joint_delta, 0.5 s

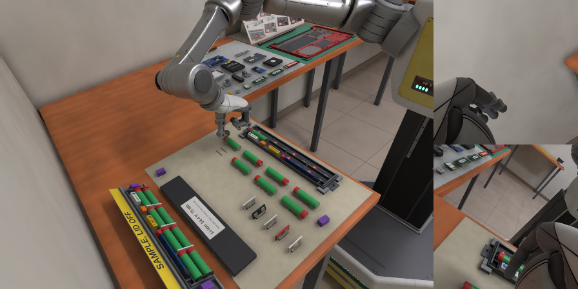R joints 98 62 -114 72 -48 102 22, 566 -333 57, 0 0 -100, -100 7 0, 14, tips 16 30 122, 18 72 124, 7 47 80, -11 43 71. L joints 78 72 -36 114 79 -99 56, 624 299 307, 0 0 -100, -100 0 0, 104, tips 9 10 133, 25 -112 135, 6 -113 135, -11 -113 131. Torso joints 601. Base. Camera 930 140 530, -41 -64 -65, -79 61 -10

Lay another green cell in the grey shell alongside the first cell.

R475491500492490481487499t500500500i500500500m500500500r500500500 B500500500
